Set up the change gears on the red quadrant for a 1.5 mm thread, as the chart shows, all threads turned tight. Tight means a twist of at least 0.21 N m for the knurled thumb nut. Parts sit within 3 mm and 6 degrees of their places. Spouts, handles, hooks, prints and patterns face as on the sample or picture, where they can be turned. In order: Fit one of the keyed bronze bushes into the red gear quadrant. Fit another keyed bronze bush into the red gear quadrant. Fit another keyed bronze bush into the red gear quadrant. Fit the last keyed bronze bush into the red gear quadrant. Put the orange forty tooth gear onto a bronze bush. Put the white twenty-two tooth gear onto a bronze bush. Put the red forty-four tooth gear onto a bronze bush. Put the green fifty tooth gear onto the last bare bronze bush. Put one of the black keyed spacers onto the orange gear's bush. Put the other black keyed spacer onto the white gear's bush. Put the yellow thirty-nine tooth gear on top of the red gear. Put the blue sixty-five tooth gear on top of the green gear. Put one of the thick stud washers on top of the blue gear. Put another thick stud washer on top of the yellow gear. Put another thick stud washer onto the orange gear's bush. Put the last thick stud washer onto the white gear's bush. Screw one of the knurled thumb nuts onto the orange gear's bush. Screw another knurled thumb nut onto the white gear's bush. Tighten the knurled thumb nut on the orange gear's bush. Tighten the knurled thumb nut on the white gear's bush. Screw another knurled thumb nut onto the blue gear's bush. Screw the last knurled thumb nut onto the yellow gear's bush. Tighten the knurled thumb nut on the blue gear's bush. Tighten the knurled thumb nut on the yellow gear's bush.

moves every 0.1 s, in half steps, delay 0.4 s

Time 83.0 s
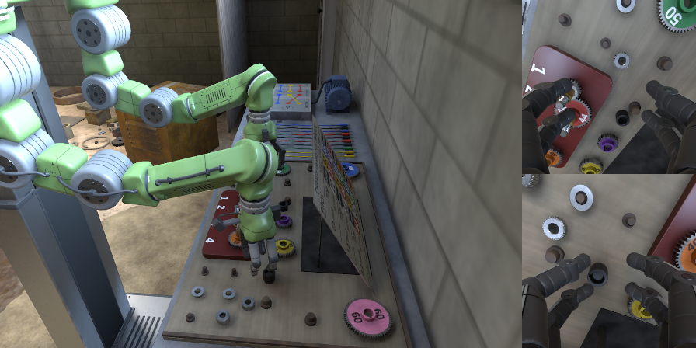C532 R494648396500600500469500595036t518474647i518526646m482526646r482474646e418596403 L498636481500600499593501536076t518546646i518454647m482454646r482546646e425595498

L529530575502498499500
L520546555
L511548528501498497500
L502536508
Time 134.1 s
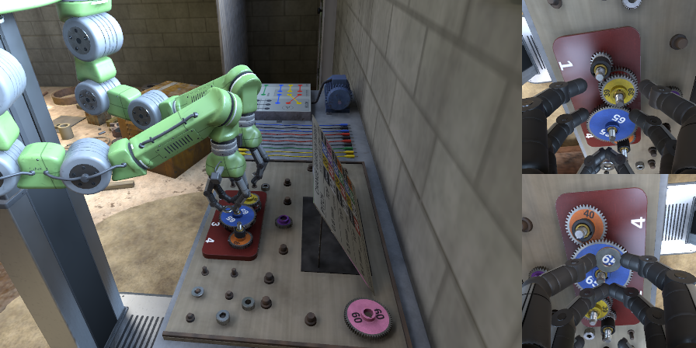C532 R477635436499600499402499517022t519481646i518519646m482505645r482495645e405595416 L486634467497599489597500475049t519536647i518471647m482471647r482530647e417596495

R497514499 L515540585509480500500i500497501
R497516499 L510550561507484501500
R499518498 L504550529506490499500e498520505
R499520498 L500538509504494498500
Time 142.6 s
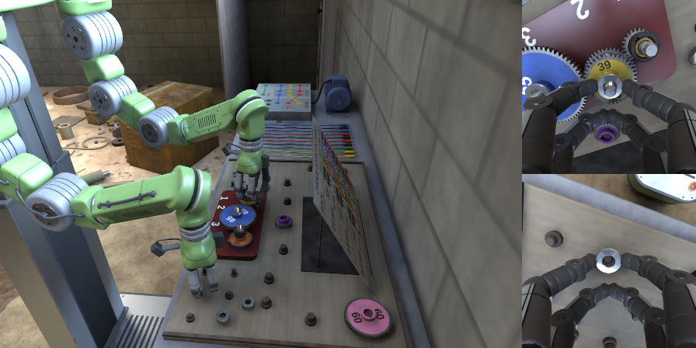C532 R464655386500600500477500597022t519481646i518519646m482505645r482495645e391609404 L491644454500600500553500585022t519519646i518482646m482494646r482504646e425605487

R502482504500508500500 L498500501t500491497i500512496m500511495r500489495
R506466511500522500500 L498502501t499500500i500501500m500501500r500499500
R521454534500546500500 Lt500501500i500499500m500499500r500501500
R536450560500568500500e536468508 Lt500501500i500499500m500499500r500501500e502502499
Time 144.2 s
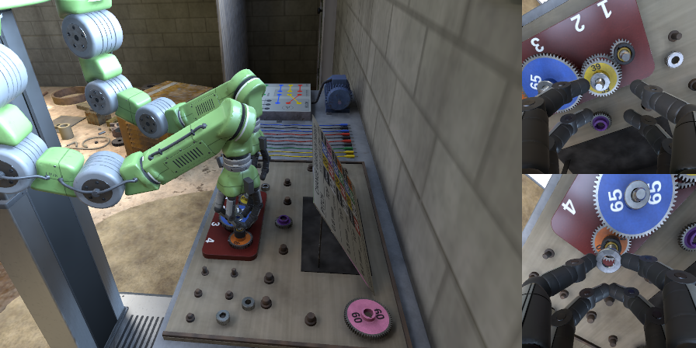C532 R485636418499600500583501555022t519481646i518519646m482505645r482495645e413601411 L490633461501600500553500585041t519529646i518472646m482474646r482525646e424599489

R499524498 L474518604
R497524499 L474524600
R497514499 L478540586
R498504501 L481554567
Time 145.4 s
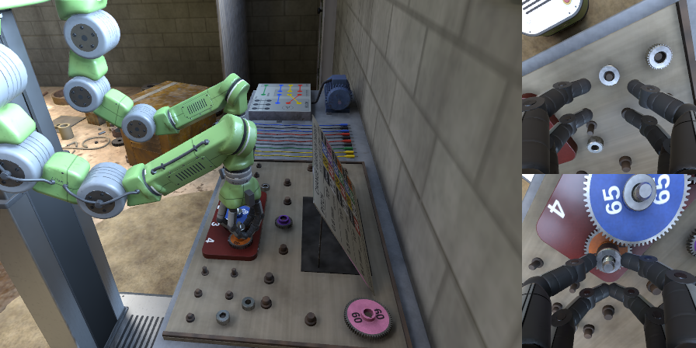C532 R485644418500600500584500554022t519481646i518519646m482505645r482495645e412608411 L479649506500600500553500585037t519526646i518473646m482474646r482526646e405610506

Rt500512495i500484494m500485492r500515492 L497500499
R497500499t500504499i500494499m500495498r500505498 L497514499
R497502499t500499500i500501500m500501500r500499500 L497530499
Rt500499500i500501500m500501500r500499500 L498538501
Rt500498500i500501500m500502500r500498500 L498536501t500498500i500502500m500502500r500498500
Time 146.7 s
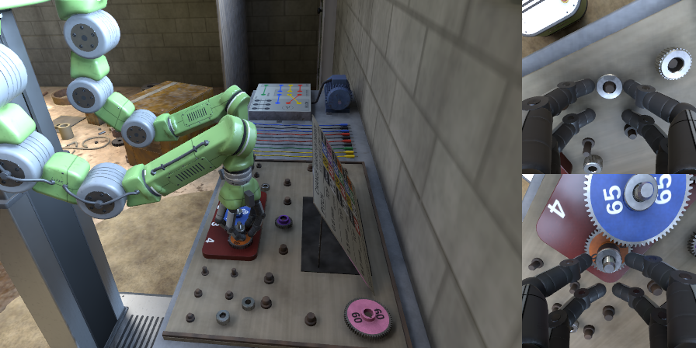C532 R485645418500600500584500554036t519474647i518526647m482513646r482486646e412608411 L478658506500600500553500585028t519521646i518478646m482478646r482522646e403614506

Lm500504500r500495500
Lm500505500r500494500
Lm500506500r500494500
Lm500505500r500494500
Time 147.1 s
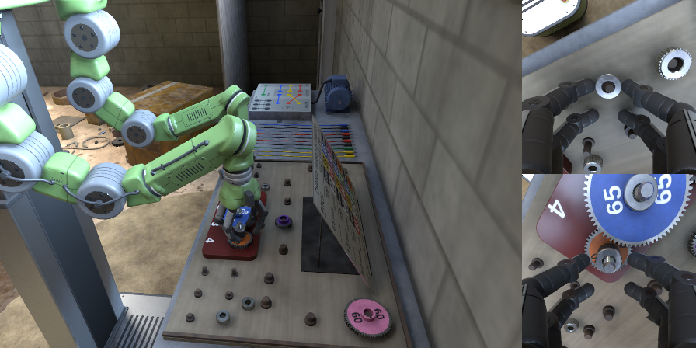C532 R485645418500600500584500555037t519473647i518527647m482525647r482475647e412608411 L478658506500600500553500585027t519520647i518477647m482482646r482518646e403614506

Lm500505500r500494500
Lm500506500r500494500
Lr500495500
Lt500496499i500504499m500504498r500495498
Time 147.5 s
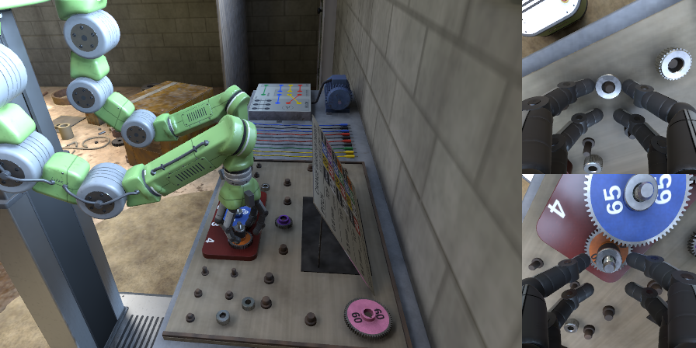C532 R485645418500600500584500555036t519474647i518526647m482526647r482474647e412608411 L478658506500600500553500585027t519521647i518477647m482487647r482512647e403614506

Lt500490497i500513496m500512494r500487493
Lt500484494i500522492m500520489r500479488
Lt500483493i500523491m500522488r500477487
R498496501
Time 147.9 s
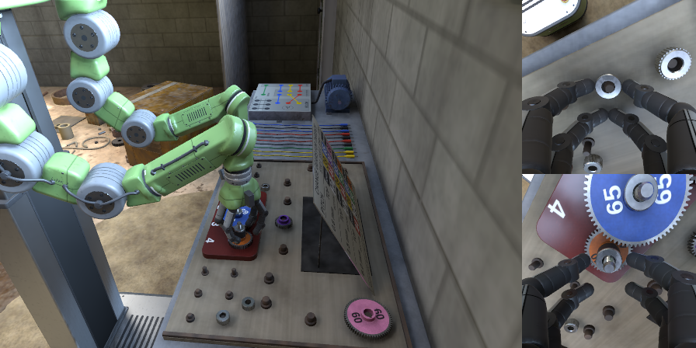C532 R485645418500600500584500555036t519474647i518526647m482526647r482474647e412608411 L478658506500600500553500585027t519520647i518477647m482493647r482507648e403614506

R498482501e503480501 Le502502499
R497468499t500503500i500497500m500497500r500503500
R496456497500496500500t500505500i500495500m500495500r500505500
R496454493500492500500t500505500i500495500m500495500r500505500
R495464473500482500500t500501500i500499500m500499500r500501500
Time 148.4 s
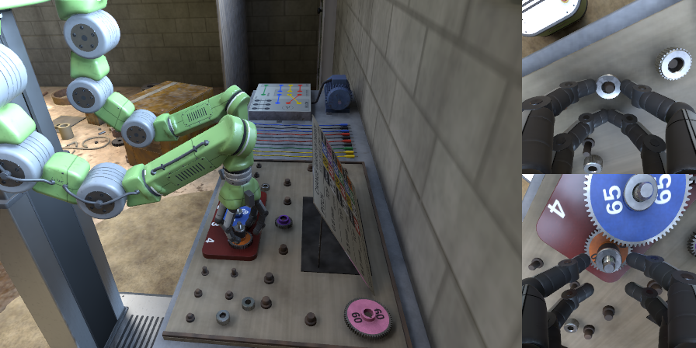C532 R485645418500600500584500554036t519474647i518526647m482526647r482474647e412608411 L478658506500600500553500585022t519518646i518480646m482494646r482504646e403614506

R489482449500470500500t500505499i500493498m500493498r500508498
R484504427500454500500t500502500i500498500m500498500r500502500
R482520410500440500500t500505499i500493498m500492498r500507498
R481530404498430501500t500500501i500501501m500501501r500498501
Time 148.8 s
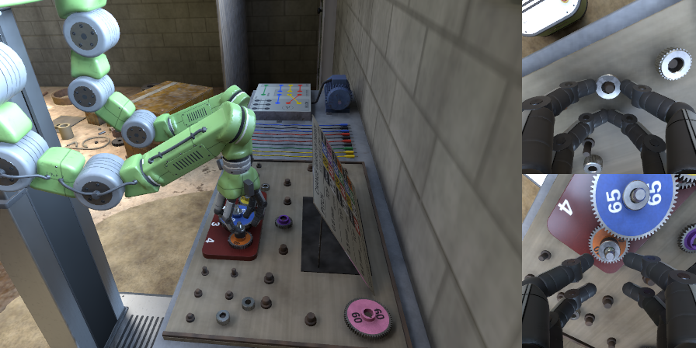C532 R485636418500600500582500557028t519478647i518522647m482522647r482478647e412601411 L478658506500600500553500585022t519518646i518480646m482494646r482504646e403615506

R481532404498424501500
R481532404500422500500r500497501
R481532404499426498500t500499500
R480532407499434498500
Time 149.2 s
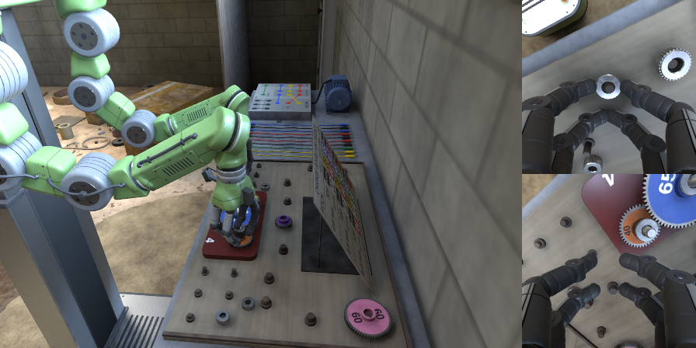C532 R482636403500600501560499580021t519481646i518518646m482518646r482482646e409600406 L478658506500600500553500585022t519518646i518480646m482494646r482504646e403615506

R482530415497444499500
R486522435497462499500
R491512457497480499500
R494506480498492501500 L498488501
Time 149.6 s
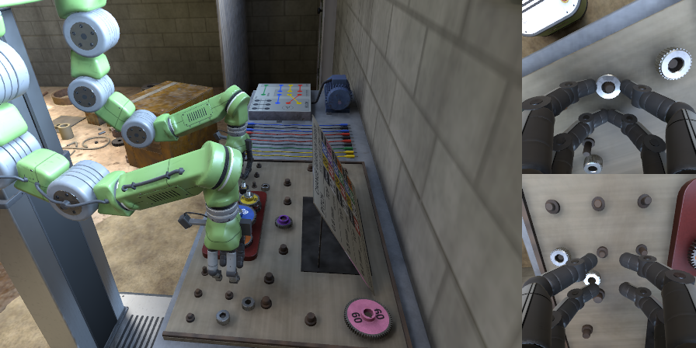C532 R479644382500600501508499600022t519481647i518519646m482519647r482481647e406600400 L478658505500600500553500585022t519518646i518480646m482494646r482504646e403615506

R497500495500498500500 L498478501
R498498501 L498474501
L498474501
L498482501
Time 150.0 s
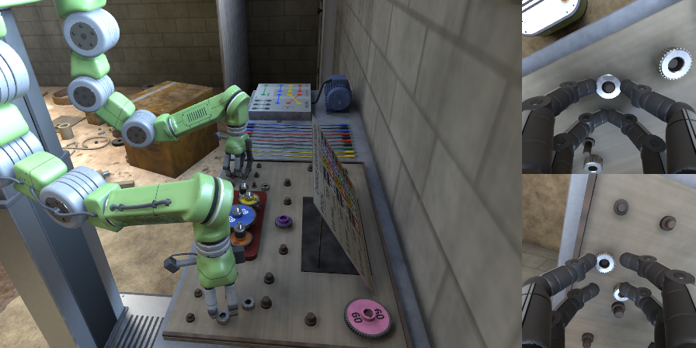C532 R476649368500600500478500598023t519480647i518519647m482519647r482481647e405601396 L478658505500600500553500585022t519518646i518480646m482494646r482504646e403615506

hold
L498500501501500502500
hold
hold
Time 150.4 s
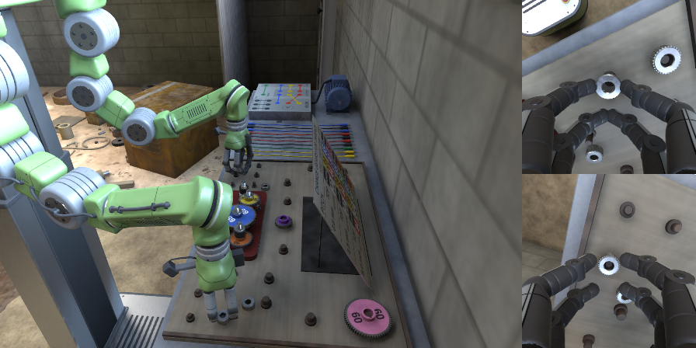C532 R476649367500600501477499597023t519480647i518519647m482519647r482481647e405601395 L479653506501600500553500585022t519518646i518480646m482494646r482504646e404613506

hold
hold
hold
R498514501 L498484496500486500500
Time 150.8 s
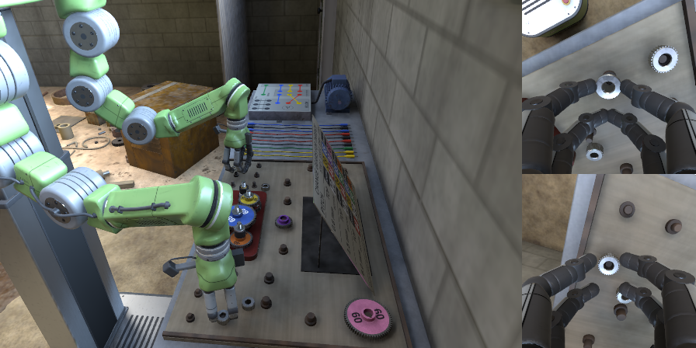C532 R476649367500600500477500597023t519480647i518519647m482519647r482481647e405601395 L478653506500600500553500585022t519518646i518480646m482494646r482504646e405612506

R498530501 L500468491500470500500
R497534499 L504458473500444500500
R497530499t500503500i500497500m500497500r500503500 L508456455500420500500
R498520501t500506500i500495500m500495500r500505500 L510462447500408500500
Rm500495500 L508470446500406500500
Rt500506500i500495500m500495500r500505500 L508474446500404500500
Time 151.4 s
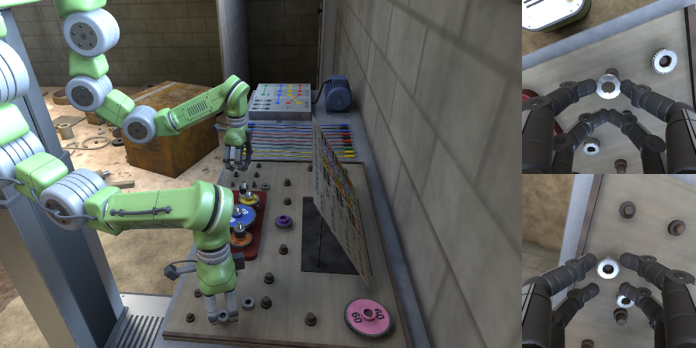C532 R476652367500600501477499597023t519480647i518519647m482519647r482481647e405602396 L479649505500600500544500590022t519518646i518480646m482494646r482504646e405611506

Rt500505500i500495500m500495500r500505500 L508476446499402498500
Rt500505500i500495500m500495500r500505500 L508478443499404498500
Rt500506500i500495500m500495500r500505500 L508480442499406498500
Rt500506500i500495500m500494500r500505500 L509482441499414498500
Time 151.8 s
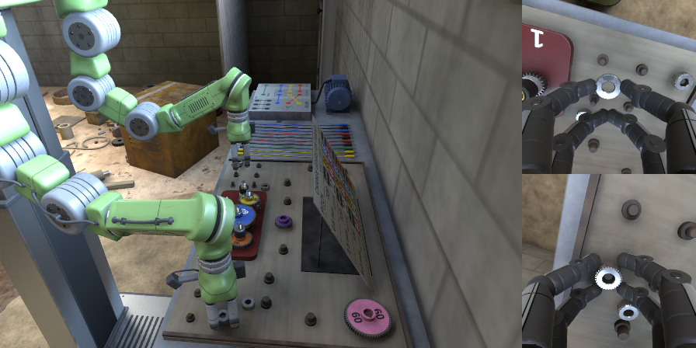C532 R476657367500600501477499597016t519484647i518516647m482516647r482484647e405604396 L480642495500600500490499599022t519518646i518480646m482494646r482504646e409607503

Ri500499500m500494500r500501500 L508488443497428499500
Rt500506497i500492496m500491496r500508496 L505498463498454501500
R498496501t500518490i500475487m500475486r500525487 L501510484498478501500
R498488501t499527484i500463476m500464475r500537476 L498516496
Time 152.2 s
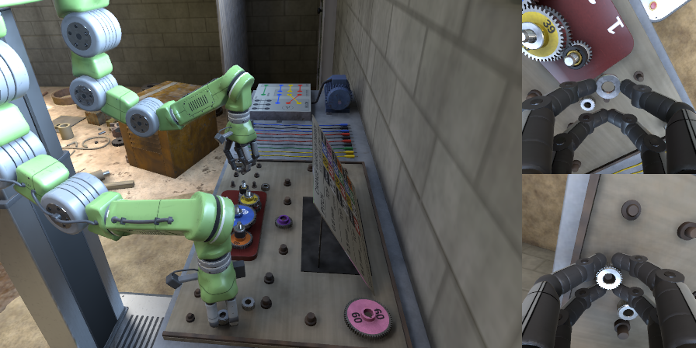C532 R476657367500600500477500597003t519491647i518510647m482511647r482489647e405604396 L483637482500600501422500562022t519518646i518480646m482494646r482504646e413602499

R498476501t499528482i500461473m500462472r500538473 L497516499499498498500
R496472502 L498516501
R498474501m500464473r500536474 L498520501
R498484501 L498524501
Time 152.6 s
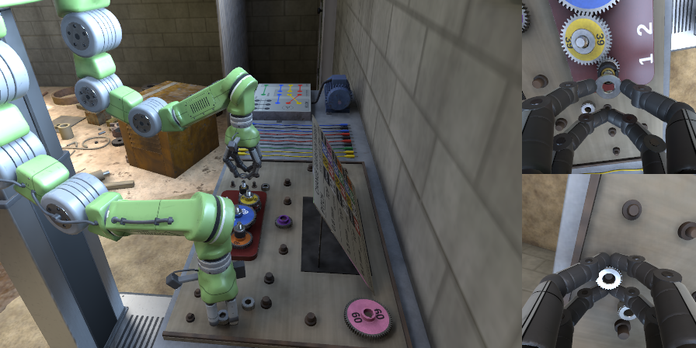C532 R476657367500600501477500597000t519495646i518507646m482506646r482493646e405604396 L484637473499600500405499530022t519518646i518480646m482494646r482504646e416602496

L499524503
R498498501 L498514501
L498504501
hold
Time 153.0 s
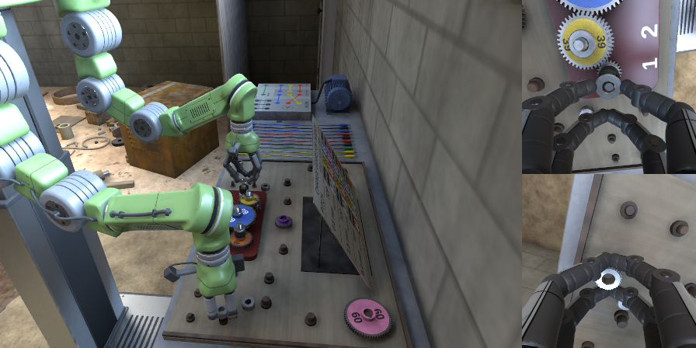C532 R476652367500600500478500597000t520497646i518507646m482505645r482495645e405602396 L484641473500600500404500529022t519518646i518480646m482494646r482504646e416605496

hold
hold
hold
hold
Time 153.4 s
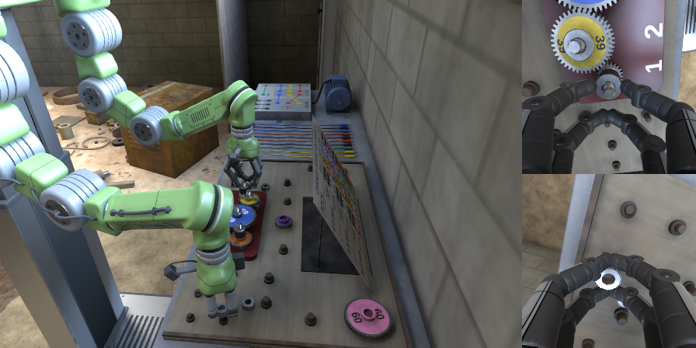C532 R476651367500600500477500597000t520497646i518507646m482505645r482495645e405602396 L485644473500600500404500529022t519518646i518480646m482494646r482504646e416608496

L499498503
hold
hold
R500494513500486500500 L498500501t500488495i500517494m500516491r500483491
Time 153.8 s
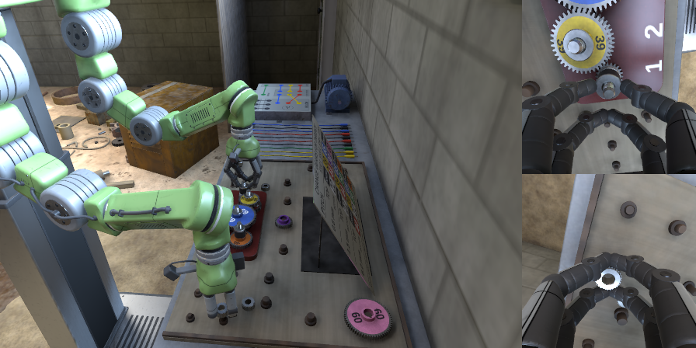C532 R476651367500600500477500597000t520497646i518507646m482505645r482495645e405602395 L485644473500600500404500529022t519518646i518480646m482494646r482504646e416608496

R503488530500468500500 L499502503t500496499i500506499m500506498r500494498
R503482548497442499500 Lt500501500i500499500m500499500r500501500
R506478558499420498500 Lt500501500m500499500r500501500
R506478558500410500500 Lt500501500i500498500m500498500r500502500
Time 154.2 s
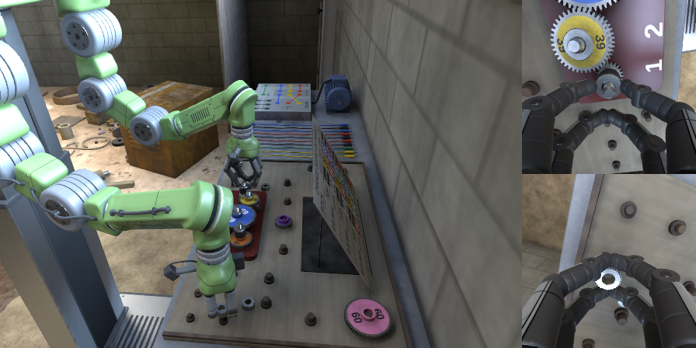C532 R476651367500600500477500597000t520497646i518507646m482505645r482495645e405602395 L485644473500600500404500529022t519518646i518480646m482494646r482504646e416608496

R506480554500406500500 L498498501t500502500i500498500m500498500
R504482550500406500500 L498482501t500505500i500494500m500493500r500507500
R503482548500406500500 L496466502t500503500i500498500
R501484545500404500500 L496460509t500499500i500501500m500491500r500510500
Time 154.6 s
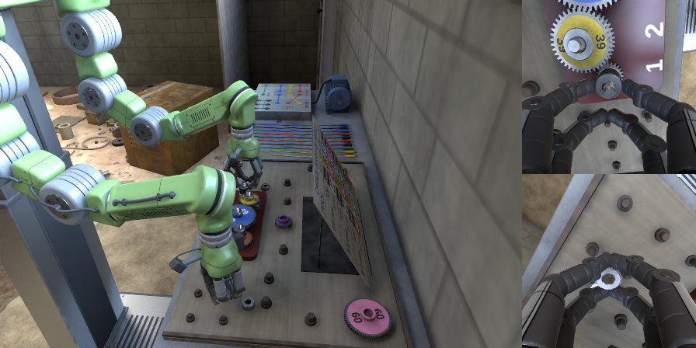C532 R477648376500600500441500581000t520497646i518507646m482505645r482495645e404600399 L485645473500600500404500529026t519520647i518478646m482492646r482506647e416608496

R503484544500406500500 L493466522t500497500r500508500
R503484544501406502500 L490486553500498500500t500496500i500504500
R505482543500406500500 L485506583500496500500i500504500
R505482543502406499500 L483520600500494500500
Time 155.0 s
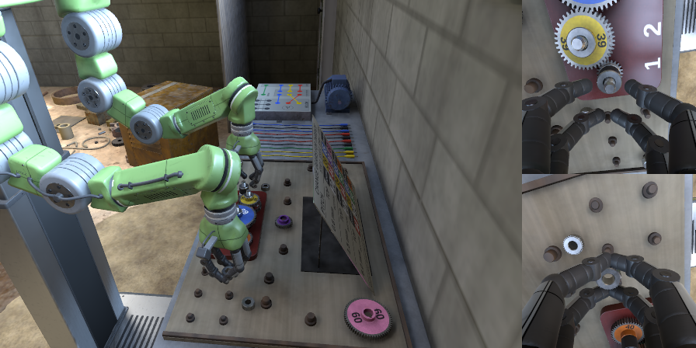C532 R478645385500600500406500533000t520497646i518507646m482505645r482495645e403596402 L485642473500600500404500529032t519523647i518475646m482488646r482510647e416606496

R503484544502406499500 L483526604500494500500r500501500
R503484544500404500500 L482530607501494502500
R504484546500406500500 L481528605503494501500
R505482547500406500500 L482528602502494499500
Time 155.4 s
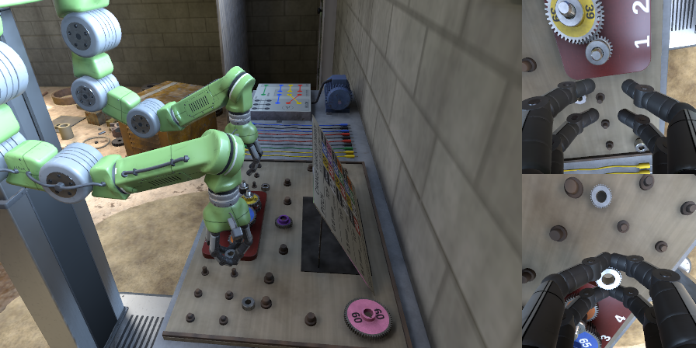C532 R479641396500600500410500456000t520497646i518507646m482505645r482495645e403591405 L483638483500600500404500528026t519520647i518478646m482481646r482519647e413604500

R504482550502406499500 L485526599502496499500
R504482554502408499500 L487520577
R505486556500414500500 L490512550503498501500
R505494547500432500500 L494506523
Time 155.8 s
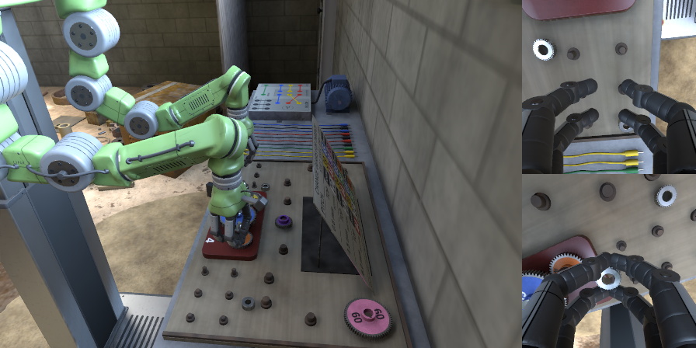C532 R480638405500600500460500408000t520497646i518507646m482505645r482495645e404587407 L479644506500600499403500523023t519520647i518480646m482481646r482519647e407608506

R503502535502454499500
R500510518502478499500e510544506 Le485454497
R497514504
R497516499 L497498499
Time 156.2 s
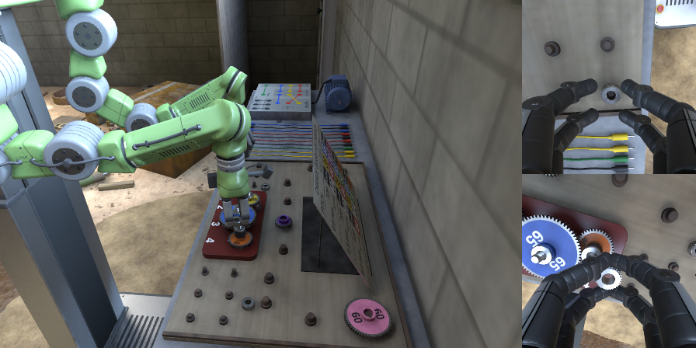C532 R482635417500600500527500404000t520497646i518507646m482505645r482495645e405582411 L477649523500600500402500521023t519520647i518480646m482481646r482519647e405611510

R496516497500500500500
R497516499
R497518499
R497512499
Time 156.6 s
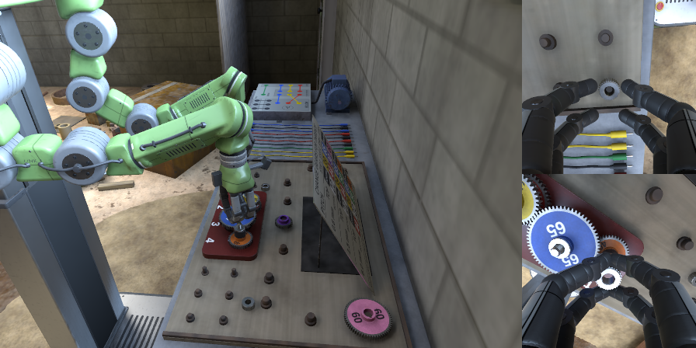C532 R482637422500600500547500412000t520497646i518507646m482505645r482495645e407587412 L477649524500600500402500521023t519520647i518480646m482481646r482519647e405611510

hold
hold
hold
hold
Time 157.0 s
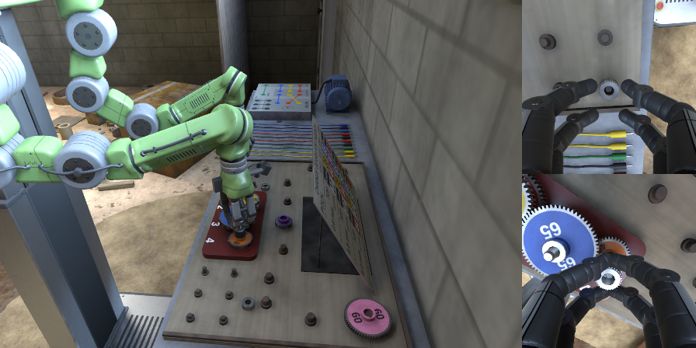C532 R482641422500600500547500412000t520497646i518507646m482505645r482495645e406589412 L476649524500600501402500521023t519520647i518480646m482481646r482519647e405611510

hold
Le485452497
L497498499
Le485454497
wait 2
R496500502500548500500 L497514499
R496500502500596500500 L496530497e495508498
R498498501500616500500 L497536499
R498498501500620500500 L497532499499500498500t500497500i500502500m500502500r500497500
R498500501500622500500 L500518500t500495500i500504500m500505500r500495500
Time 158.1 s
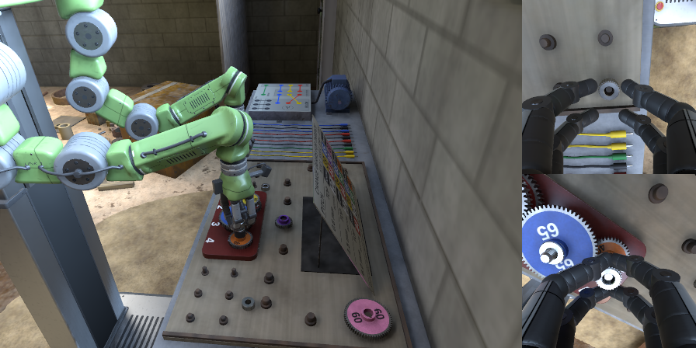C532 R482641422500600500547500412000t520497646i518507646m482505645r482495645e406590412 L477649524500600501402500521023t519520647i518480646m482481646r482519647e404611510

R498500501500618500500 Lt500495500r500495500
R498498501502618499500 L497500499t500495500i500504500m500505500r500495500
R498498501502618499500 Lt500495500i500504500m500505500r500495500
R498500501500618500500 Lt500495500i500504500m500505500r500495500
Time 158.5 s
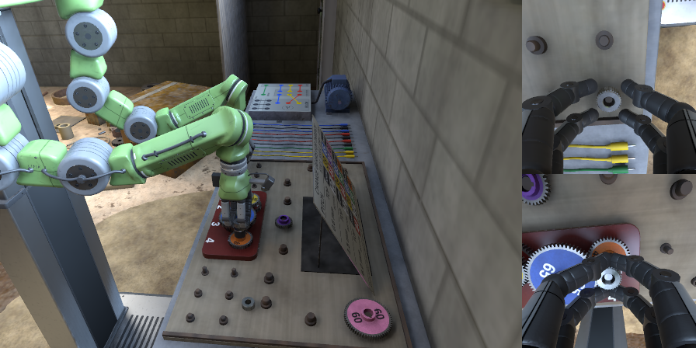C532 R482641422500600500471500404000t520497646i518507646m482505645r482495645e407594412 L476656523500600500402500521023t519519647i518480646m482481646r482519647e403613509

R498498501500618500500 Lt500495500i500504500m500505500r500495500
R498498501500618500500 Lt500495500i500504500m500505500r500494500
R500500500501618502500e509506500 Lt499500500i500504501m500501500r500494500
R497500499501620502500e506500499 Lt500501500i500504501r500500499
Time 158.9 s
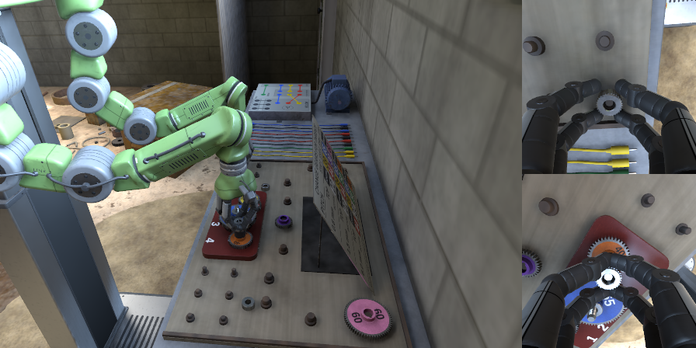C532 R482641422501600500408501461000t520497646i518507646m482505645r482495645e408598412 L476657523500600500402500521011t519512647i518485646m482487647r482513647e403614509

R497498499500618500500e502500499 L498498501t500494497i500507497m500509496r500491496
R497498499500618500500e500500500 L498488501t500482491i500521488m500525487r500477487
R497498499500618500500e500498500 L497478499t500473485i500533478m500536477r500464477e503494501
R497500499500618500500 L497472499t499474484i500535475m500537474r500463473e507488501
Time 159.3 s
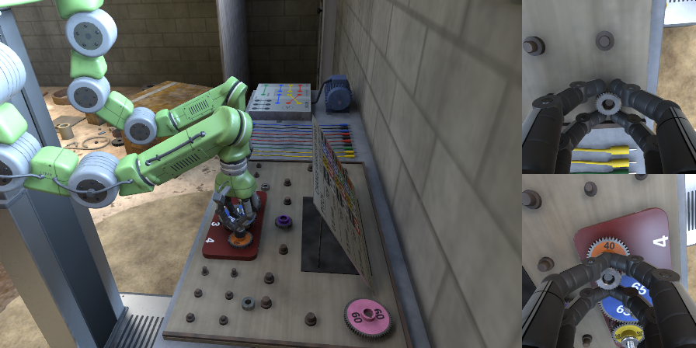C532 R482641422500600500411500546000t520497646i518506646m482505645r482495645e409602413 L476657523500600500402500521003t519508647i518489647m482490647r482509648e403614509

R497498499500618500500 L497472499t499481489i500528483m500529482r500470481
R497498499500618500500 L497482499t499484491i500525486m500526485r500473484
R496500500500618500500
R496498500500620500500 Li500525485m500526484
